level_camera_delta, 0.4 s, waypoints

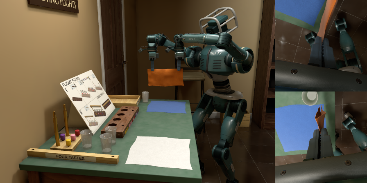R 98 249 1620, 1 100 0, 4 0 100, 2. L 283 249 1609, 0 100 1, 3 -1 100, 2. Base. Camera 488, -1 25 97, 100 3 0

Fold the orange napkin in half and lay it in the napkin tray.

R500500500500500500499 L500500500500500500498 B496435510
